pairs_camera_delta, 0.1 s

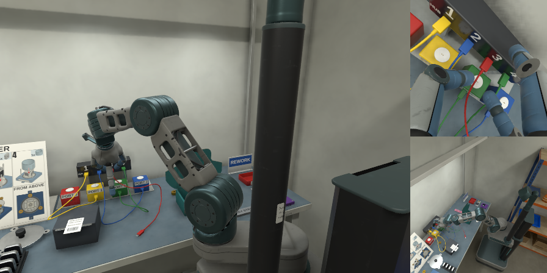R -393 128 993, -19 62 76, 93 -12 33, 25, tips 0 -22 157, 71 0 166, 0 22 157, -127 0 136. Base. Camera 543, 0 -96 -27

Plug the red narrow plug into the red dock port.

position x=+0 y=+0 z=+0 grip=-1 thumb thumb_x=+0 thumb_y=+0 thumb_z=+0 index index_x=-23 index_y=+0 index_z=+2 middle middle_x=+0 middle_y=+1 middle_z=+0 ring ring_x=+0 ring_y=+0 ring_z=+0
